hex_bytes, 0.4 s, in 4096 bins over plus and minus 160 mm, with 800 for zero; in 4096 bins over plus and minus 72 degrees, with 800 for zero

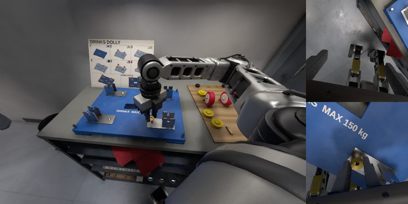R -8 326 273, 0 100 0, 78 0 63, 24. L -327 151 80, 0 100 0, 83 0 56, 110. Base. Head -34 42. Camera 1259, 0 67 74, 100 0 0

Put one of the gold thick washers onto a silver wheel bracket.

7BC7F981A800800800FFB800800800800800800000800800800800800
